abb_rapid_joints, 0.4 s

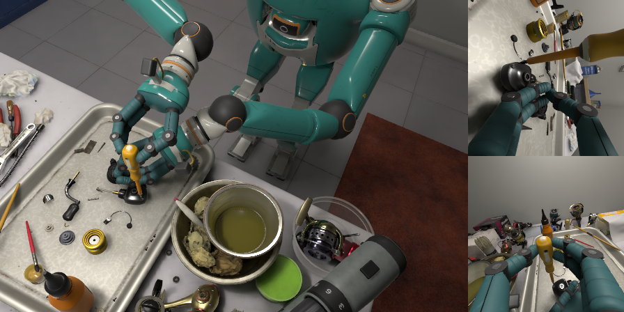R joints 128 51 -82 92 -157 63 5, 782 -38 900, 96 10 -26, 6 -99 -14, 17, tips 0 -18 145, 12 15 146, -12 17 146. L joints 93 21 -27 74 -149 48 -8, 775 -88 781, 73 -56 -39, 10 -47 88, 0, tips 0 7 145, 12 -1 145, -12 -1 146. Torso joints 231. Camera 1026 223 1375, -55 -20 -81, -46 88 9
T_ROB_R: MoveAbsJ [128.0,51.0,-82.2,92.0,-157.4,63.0,4.7], vmax, fine, tool0;
T_ROB_R: g_MoveTo 17.1;
T_ROB_R: Set_thumb [0.0,-18.5,145.2];
T_ROB_R: Set_index [11.5,14.8,145.8];
T_ROB_R: Set_middle [-11.5,16.7,146.0];
T_ROB_L: MoveAbsJ [92.7,20.7,-26.6,74.3,-149.5,48.3,-7.5], vmax, fine, tool0;
T_ROB_L: g_MoveTo 0.0;
T_ROB_L: Set_thumb [0.0,7.4,144.7];
T_ROB_L: Set_index [11.5,-0.7,145.3];
T_ROB_L: Set_middle [-11.5,-1.3,145.8];
Set_torso [230.7];

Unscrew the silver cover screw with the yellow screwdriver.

T_ROB_R: MoveAbsJ [129.2,43.5,-82.3,86.9,-158.0,76.5,8.4], vmax, fine, tool0;
T_ROB_R: g_MoveTo 1.7;
T_ROB_R: Set_thumb [0.0,-2.4,138.1];
T_ROB_R: Set_index [11.5,2.7,140.8];
T_ROB_R: Set_middle [-11.5,3.7,141.0];
T_ROB_L: MoveAbsJ [92.5,20.7,-26.6,74.1,-149.4,48.0,-7.6], vmax, fine, tool0;
T_ROB_L: Set_thumb [0.0,4.7,143.7];
T_ROB_L: Set_index [11.5,-2.7,145.6];
T_ROB_L: Set_middle [-11.5,-1.6,145.9];
